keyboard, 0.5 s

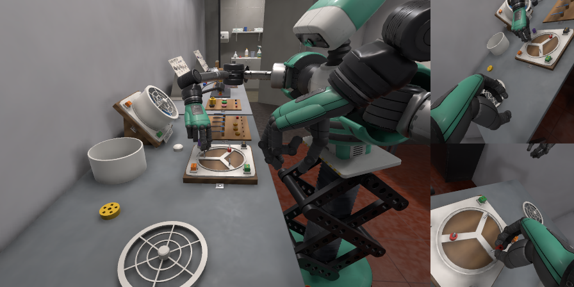R -42 315 638, 0 100 0, 28 0 -96, 4, tips 16 37 124, 24 56 125, 7 57 124, -10 43 56, -22 42 51. L 124 188 314, 0 100 1, 87 0 -49, 24, tips 15 -27 124, 24 -67 125, 6 -66 125, -10 -41 66, -21 -39 60. Camera 1237, -1 43 90, 100 1 0

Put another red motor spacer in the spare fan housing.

R> a1 f3 w1 x4
